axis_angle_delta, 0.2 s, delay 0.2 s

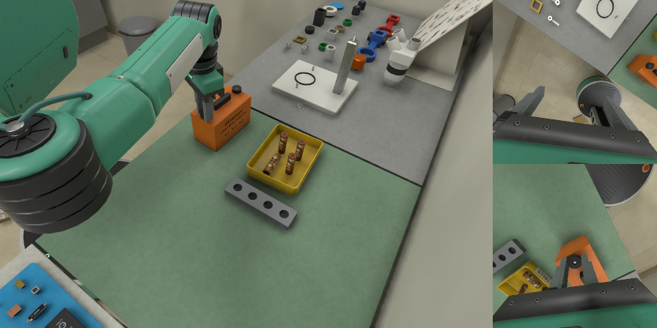R 499 18 108, -1 0 -100, -70 71 0, 24. L 479 404 304, 0 0 -100, 0 -100 0, 110. Camera 686 -494 582, -10 62 -78, 98 19 3

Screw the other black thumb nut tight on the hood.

right position: 0.0 0.0 -0.1; rotation: -0.01 0.01 -1.00 54.6; gripper: 2.1
left position: 0.0 0.0 0.0
